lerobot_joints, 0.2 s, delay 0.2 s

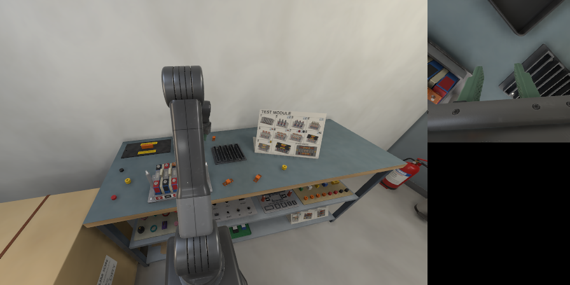R joints 3 41 74 5 62 -54, 620 -81 147, 7 8 -99, 74 -67 0, 44. Torso joints 530. Base. Head -11 38. Camera -83 -17 684, 77 -15 -62, -19 -98 0
{"j1.pos": 3.4, "j2.pos": 40.7, "j3.pos": 73.5, "j4.pos": 5.2, "j5.pos": 62.2, "j6.pos": -53.8, "grip.pos": 40, "t1.pos": 529.6, "forward.pos": 0.0, "left.pos": 0.0, "turn_left.pos": 0.0, "pan.pos": -11.0, "tilt.pos": 37.9}

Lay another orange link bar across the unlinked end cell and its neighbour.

{"j1.pos": 7.2, "j2.pos": 52.0, "j3.pos": 58.7, "j4.pos": 4.7, "j5.pos": 59.8, "j6.pos": -26.4, "grip.pos": 40, "t1.pos": 529.6, "forward.pos": -0.1, "left.pos": -0.2, "turn_left.pos": 0.0, "pan.pos": -11.0, "tilt.pos": 37.9}
